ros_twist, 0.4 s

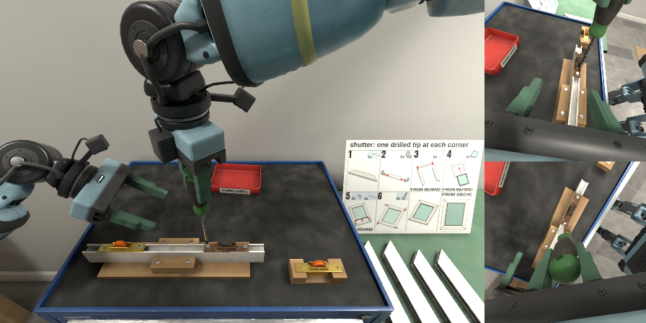R 372 74 232, -1 0 -100, -78 -63 1, 33. L 404 174 141, 1 -83 -56, -100 0 -2, 70. Base. Head 0 38. Camera 120 0 480, 79 0 -61, 0 -100 0

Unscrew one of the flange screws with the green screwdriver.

right_twist: {linear: {x: 0.001, y: 0.000, z: -0.030}, angular: {x: 0.00, y: 0.00, z: 0.31}}
right_gripper: {position: 0.001}
left_twist: {linear: {x: 0.000, y: 0.000, z: 0.000}, angular: {x: 0.00, y: 0.00, z: 0.00}}
left_gripper: {position: 0.070}
cmd_vel: {linear: {x: 0.000, y: 0.000}, angular: {z: 0.000}}
head: {pan: 0.00, tilt: 0.00}
